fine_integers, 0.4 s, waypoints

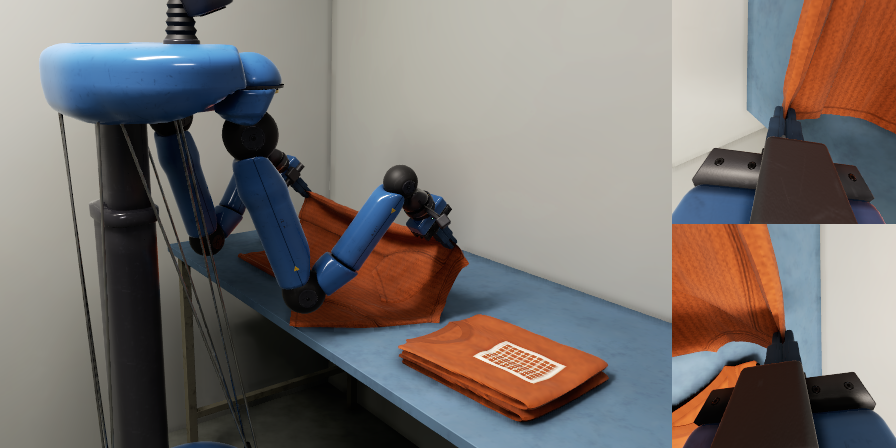R 539 -335 979, 70 0 -72, 72 0 70, 5. L 539 300 979, 70 0 -72, -72 0 -70, 5. Base. Camera -567 -1451 1435, 55 79 -26, 82 -57 1
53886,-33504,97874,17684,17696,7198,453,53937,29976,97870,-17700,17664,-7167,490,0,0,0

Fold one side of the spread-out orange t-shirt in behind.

53808,-33511,97934,17676,17681,7200,408,53838,30020,97907,-17691,17649,-7172,637,635,-1,-3
